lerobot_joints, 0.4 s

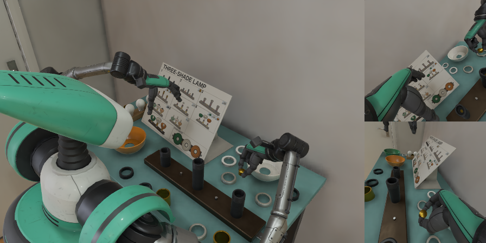R joints 59 41 -28 89 92 -94 -15, 512 -175 123, -32 21 -92, 55 83 0, 7, tips 15 31 124, 15 61 125, 7 45 63, -10 43 57, -22 42 51. L joints 112 62 -71 128 -102 82 -127, 453 134 272, 15 -4 -99, -95 25 -16, 96, tips 15 12 123, 21 -106 124, 4 -106 125, -13 -107 122, -28 -104 102. Torso joints 225. Base. Camera -130 -551 823, 57 59 -57, 71 -70 -1
{"right_j1.pos": 58.9, "right_j2.pos": 40.6, "right_j3.pos": -27.6, "right_j4.pos": 88.7, "right_j5.pos": 91.9, "right_j6.pos": -94.0, "right_j7.pos": -15.4, "right_grip.pos": 8, "right_thumb_x.pos": 15.4, "right_thumb_y.pos": 30.6, "right_thumb_z.pos": 124.2, "right_index_x.pos": 15.4, "right_index_y.pos": 61.1, "right_index_z.pos": 125.1, "right_middle_x.pos": 6.6, "right_middle_y.pos": 45.0, "right_middle_z.pos": 62.7, "right_ring_x.pos": -10.0, "right_ring_y.pos": 42.8, "right_ring_z.pos": 56.5, "right_little_x.pos": -21.9, "right_little_y.pos": 42.0, "right_little_z.pos": 51.0, "left_j1.pos": 112.0, "left_j2.pos": 61.9, "left_j3.pos": -71.2, "left_j4.pos": 128.5, "left_j5.pos": -102.3, "left_j6.pos": 82.1, "left_j7.pos": -126.9, "left_grip.pos": 100, "left_thumb_x.pos": 15.1, "left_thumb_y.pos": 12.0, "left_thumb_z.pos": 123.1, "left_index_x.pos": 21.1, "left_index_y.pos": -105.6, "left_index_z.pos": 124.2, "left_middle_x.pos": 4.0, "left_middle_y.pos": -106.2, "left_middle_z.pos": 125.3, "left_ring_x.pos": -12.5, "left_ring_y.pos": -106.9, "left_ring_z.pos": 121.5, "left_little_x.pos": -28.1, "left_little_y.pos": -104.4, "left_little_z.pos": 102.2, "t1.pos": 224.7, "forward.pos": 0.0, "left.pos": 0.0, "turn_left.pos": 0.0}

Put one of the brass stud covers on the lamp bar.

{"right_j1.pos": 61.7, "right_j2.pos": 39.5, "right_j3.pos": -35.0, "right_j4.pos": 92.7, "right_j5.pos": 103.8, "right_j6.pos": -103.8, "right_j7.pos": -29.1, "right_grip.pos": 0, "right_thumb_x.pos": 16.3, "right_thumb_y.pos": 40.8, "right_thumb_z.pos": 121.6, "right_index_x.pos": 16.9, "right_index_y.pos": 51.0, "right_index_z.pos": 122.1, "right_middle_x.pos": 6.5, "right_middle_y.pos": 45.0, "right_middle_z.pos": 63.3, "right_ring_x.pos": -10.1, "right_ring_y.pos": 42.9, "right_ring_z.pos": 56.4, "right_little_x.pos": -21.6, "right_little_y.pos": 41.9, "right_little_z.pos": 50.9, "left_j1.pos": 112.1, "left_j2.pos": 61.8, "left_j3.pos": -71.2, "left_j4.pos": 128.4, "left_j5.pos": -102.3, "left_j6.pos": 82.1, "left_j7.pos": -126.9, "left_grip.pos": 100, "left_thumb_x.pos": 15.0, "left_thumb_y.pos": 12.0, "left_thumb_z.pos": 123.1, "left_index_x.pos": 21.1, "left_index_y.pos": -105.6, "left_index_z.pos": 124.2, "left_middle_x.pos": 3.9, "left_middle_y.pos": -106.2, "left_middle_z.pos": 125.3, "left_ring_x.pos": -12.6, "left_ring_y.pos": -106.9, "left_ring_z.pos": 121.5, "left_little_x.pos": -28.2, "left_little_y.pos": -104.4, "left_little_z.pos": 102.2, "t1.pos": 224.5, "forward.pos": -0.1, "left.pos": 0.0, "turn_left.pos": 0.0}
